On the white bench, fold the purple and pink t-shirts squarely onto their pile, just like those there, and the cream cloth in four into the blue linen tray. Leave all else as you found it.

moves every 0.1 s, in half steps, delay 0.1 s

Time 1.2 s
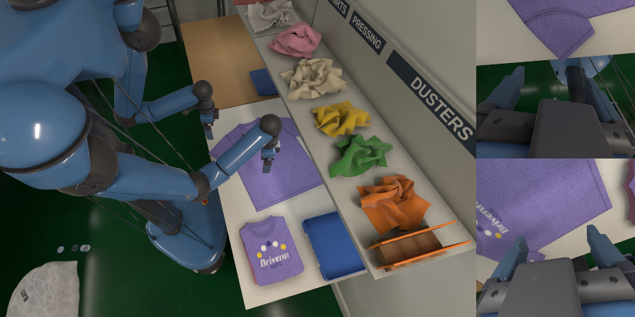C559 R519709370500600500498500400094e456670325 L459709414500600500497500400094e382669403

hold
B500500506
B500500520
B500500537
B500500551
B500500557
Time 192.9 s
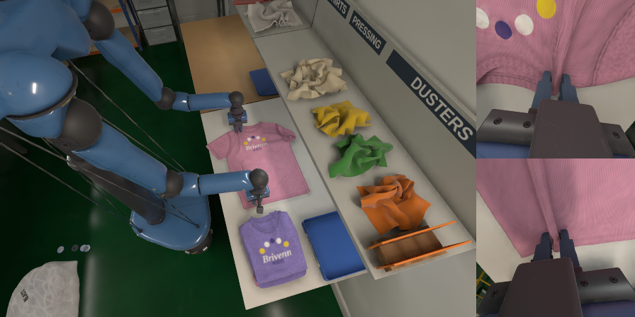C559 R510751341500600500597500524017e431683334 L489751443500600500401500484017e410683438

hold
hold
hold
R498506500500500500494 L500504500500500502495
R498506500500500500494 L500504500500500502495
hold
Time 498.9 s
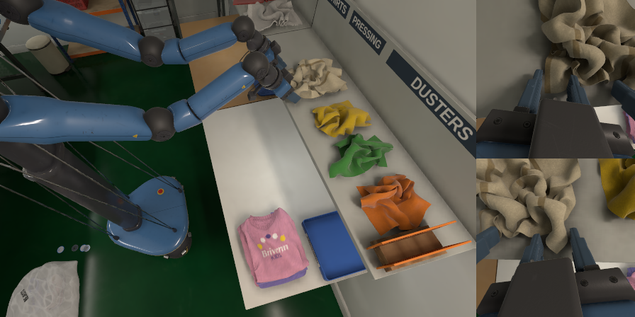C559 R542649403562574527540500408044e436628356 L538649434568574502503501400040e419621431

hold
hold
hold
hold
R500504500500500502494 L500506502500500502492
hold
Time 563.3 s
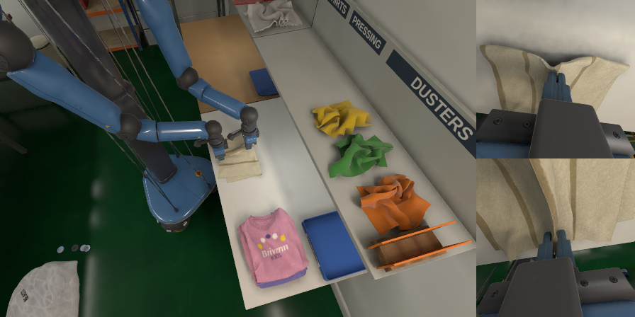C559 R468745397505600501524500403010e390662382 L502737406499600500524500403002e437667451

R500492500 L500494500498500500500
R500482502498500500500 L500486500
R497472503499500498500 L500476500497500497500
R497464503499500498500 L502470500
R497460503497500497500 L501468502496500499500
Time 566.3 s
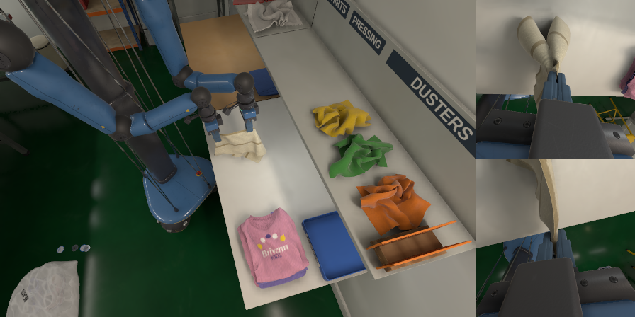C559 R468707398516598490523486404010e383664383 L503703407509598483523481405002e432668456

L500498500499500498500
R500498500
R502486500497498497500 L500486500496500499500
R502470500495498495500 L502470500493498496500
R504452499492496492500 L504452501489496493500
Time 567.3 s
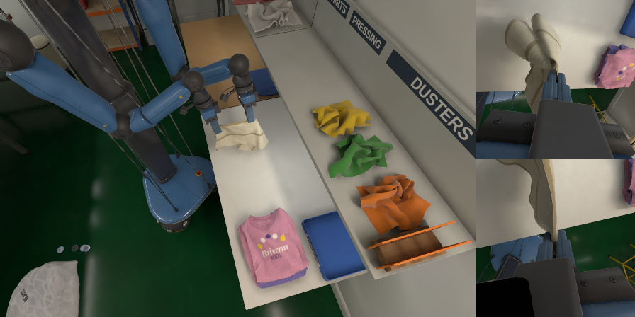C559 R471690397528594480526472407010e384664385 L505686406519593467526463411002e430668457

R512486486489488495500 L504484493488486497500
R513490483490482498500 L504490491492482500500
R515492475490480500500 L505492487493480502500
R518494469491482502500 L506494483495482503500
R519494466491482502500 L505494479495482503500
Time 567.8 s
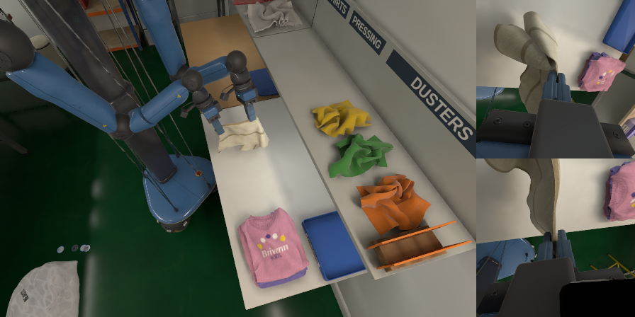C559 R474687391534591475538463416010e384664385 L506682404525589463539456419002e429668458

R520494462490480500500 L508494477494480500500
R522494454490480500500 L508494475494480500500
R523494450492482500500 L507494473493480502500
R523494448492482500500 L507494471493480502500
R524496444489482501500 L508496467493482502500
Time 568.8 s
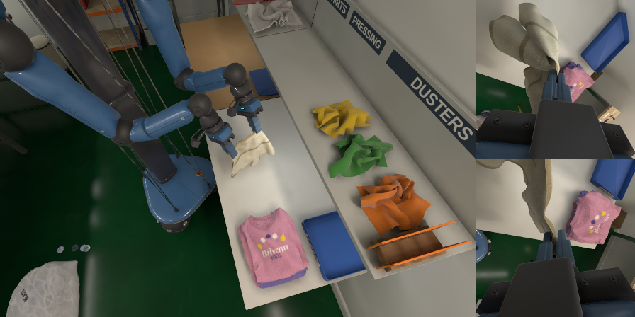C559 R487685362541587473566452442009e388663377 L511681387534587465567451444002e435667452

R515498467496492499500 L503498480496492501500
R506498483498496500500 L502498492498494500500
R501498496 L500498498
hold
hold
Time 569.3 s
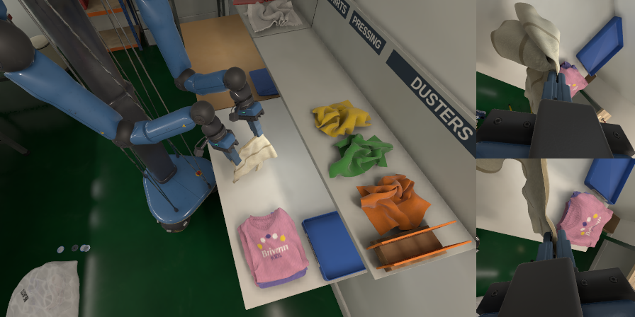C559 R490685355542587474569450447009e391662374 L512680383536586465570450449002e436667449

hold
L500500500
hold
B499498503
B498494511
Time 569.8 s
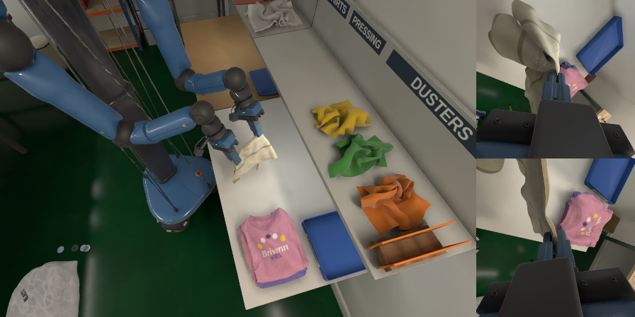C559 R490685356542587474569450447009e391662374 L512681383536586465570450449002e436667449

B497488522
B496482532
B495477542
B495473550
B494468558
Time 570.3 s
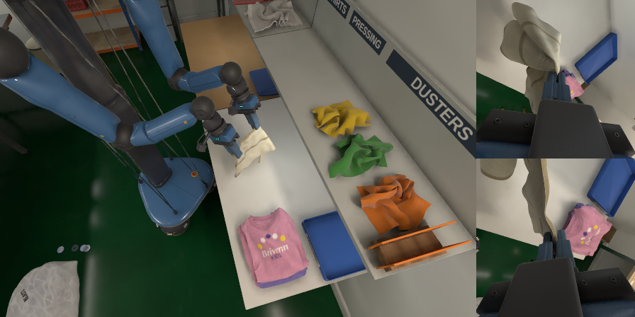C559 R491685363545587478574450454009e390662371 L510681392539586469575450456002e428667450

B493465565
B493462570
B493460574
B492458577
B492458577
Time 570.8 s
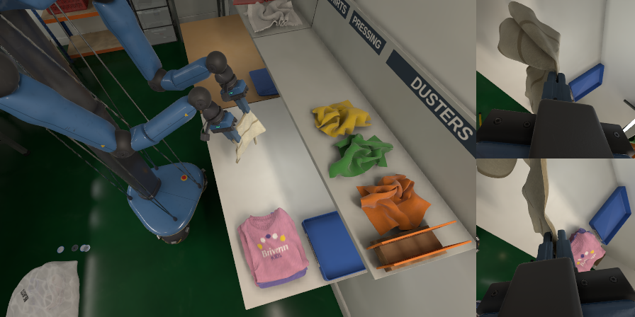C559 R490684382549587491584450477009e391662363 L500681416547586481584450479002e407667449

B493458577
R500500498 B493459576
B493461573
B493463568
B494466561
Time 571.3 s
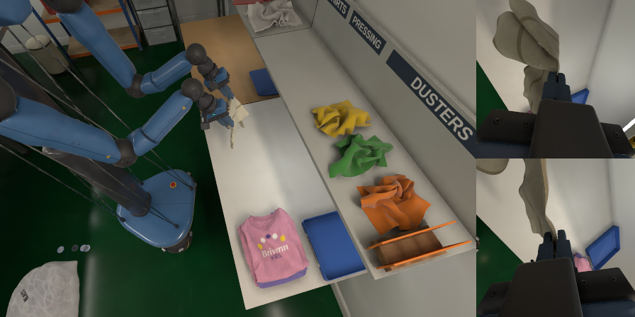C559 R483684401550587506587450502009e394662354 L483680436550586495586450504002e384667441

B494470555
B495475547
B495480538
B496485528
B498491518
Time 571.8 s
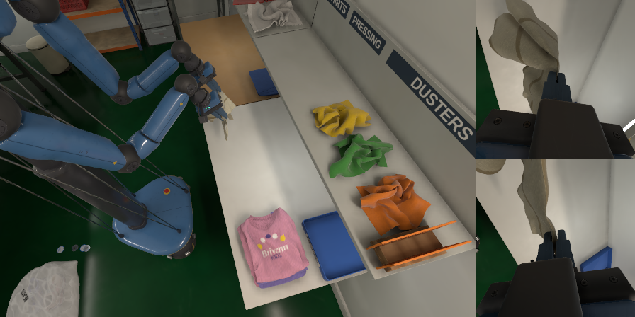C559 R477684411548587515585450517009e397662349 L470680446550586505584450520002e371667432

hold
hold
hold
hold
hold
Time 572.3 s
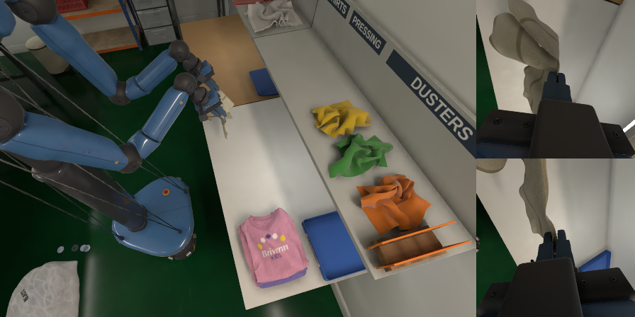C559 R476685413547587516585450519009e398662348 L468681448550586506584450522002e369667431

hold
hold
hold
hold
hold
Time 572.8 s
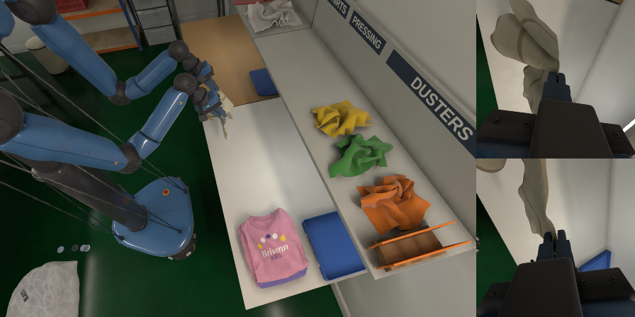C559 R476684413547587516585450519009e398662348 L468680447550586506584450522002e369667431

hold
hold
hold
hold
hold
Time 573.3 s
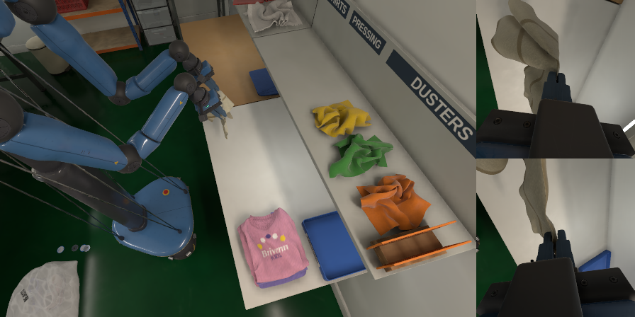C559 R476684413547587516585450519009e398662348 L468680447550586506584450522002e369667431

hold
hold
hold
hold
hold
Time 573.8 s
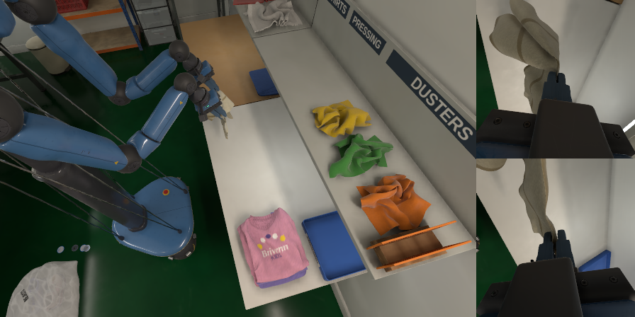C559 R476685413547587516585450519009e398662348 L468681447550586506584450522002e369667431

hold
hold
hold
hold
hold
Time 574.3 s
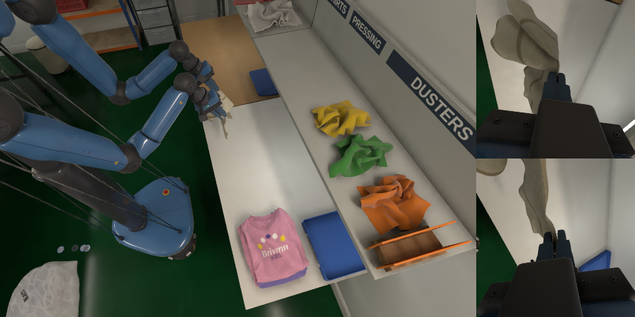C559 R476685413547587516585450519009e398662348 L468681447550586506584450522002e369667431

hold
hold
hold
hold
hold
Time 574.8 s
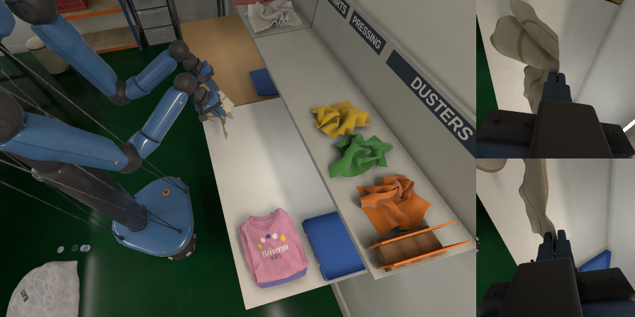C559 R476685413547587516585450519009e398662348 L468681447550586506584450522002e369667431

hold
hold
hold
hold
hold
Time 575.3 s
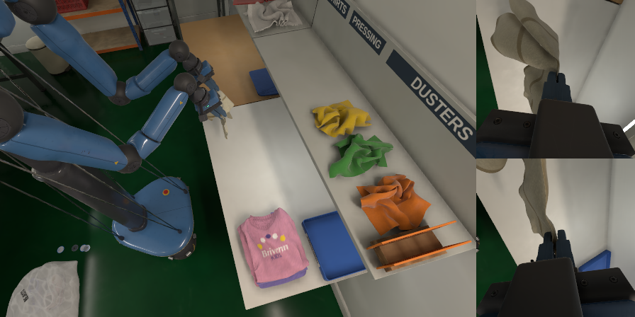C559 R476685413547587516585450519009e398662348 L468681447550586506584450522002e369667431

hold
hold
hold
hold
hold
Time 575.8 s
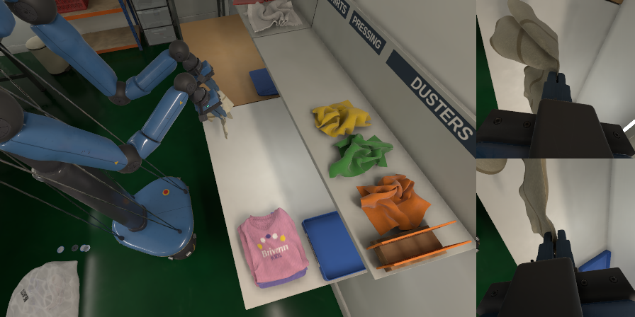C559 R476685413547587516585450519009e398662348 L468681447550586506584450522002e369667431

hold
R502508492 L502508492500500502500
R506520483500500502500 L506520483497502503500
R509530473501502504500 L511530472497502505500
R512536468500502506500 L513538464497502505500
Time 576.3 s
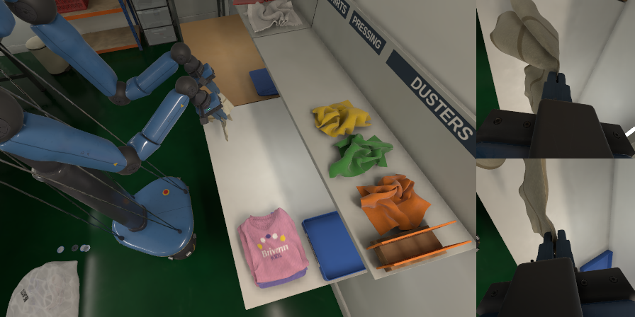C559 R477688411546587516585451519009e398662347 L469684445548587504585452522002e369666431

R513540464500502506500 L514542462497502505500
R512538462500502506500 L514542462496504507500
R511536464500502506500 L512540462496504507500
R513534466499502506500 L511540464495502505500
R511532466499500506500 L513540464495502505500
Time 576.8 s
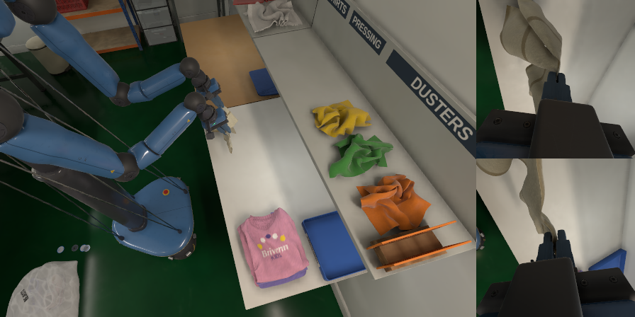C559 R480698401541590515588457517009e397664341 L473695434543590500588458521002e371666429

R511530464501500504500 L514540462497502505500
R513530464501500504500 L512540462497500503500
R513528464501500504500 L512540462497500503500
R513526464501500504500 L514540462497500503500
R511526464501500504500 L514540462497500503500
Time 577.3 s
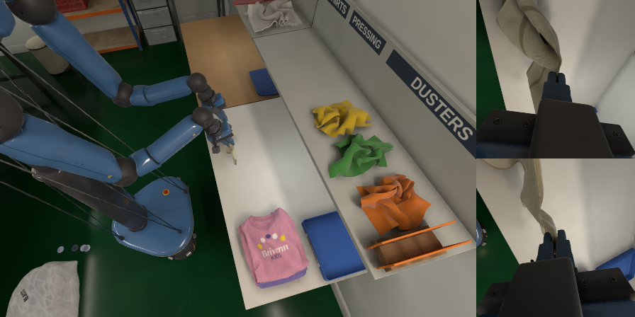C559 R483707391536592516590461517009e397665337 L476707424539592497590463521002e374665427

R511526464501500504500 L512540462497502503500
R513524464501500504500 L512538462497502503500
R513522464501500504500 L512536460497500503500
R511522464499498504500 L512536460497500505500
R512522462501498504500 L512536460
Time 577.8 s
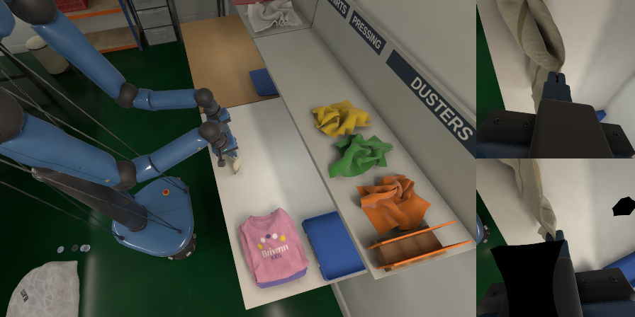C559 R486713381533593517592465517003e397665334 L480717414536593495592466522002e379664424

R512520462501500504500 L513534458497500503500
R512518462501500504500 L511534455497500503500
R510520461501500504500 L511532455497502503500
R510518461501500502500 L511532455
R510518461501500502500 L513530456496500501500
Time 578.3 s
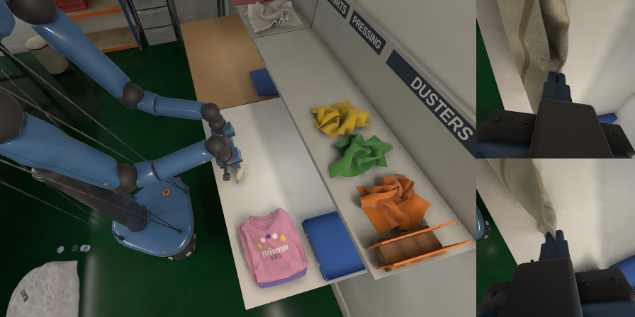C559 R490720370528594518593469518003e398665331 L483728400532595492593471522002e386661420

R512518460501500504500 L512528453495500503500
R512514460501500504500 L512528453
R510512461501498504500 L511526457498500501500
R508512467 L510524461497500503500
R506510475501500502500 L508518469
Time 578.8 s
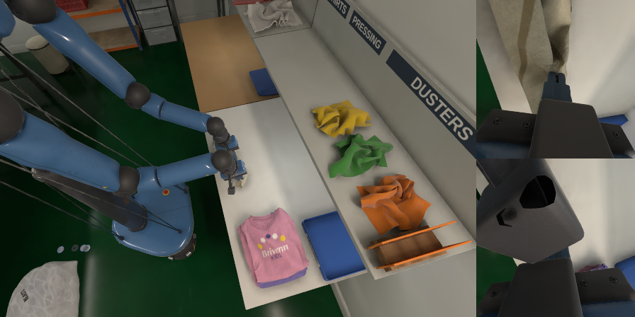C559 R493724359524595520594472518003e400665329 L486736388530595490594473523002e395656415

R504506483 L505510479
R502502490 L502504490
hold
hold
hold
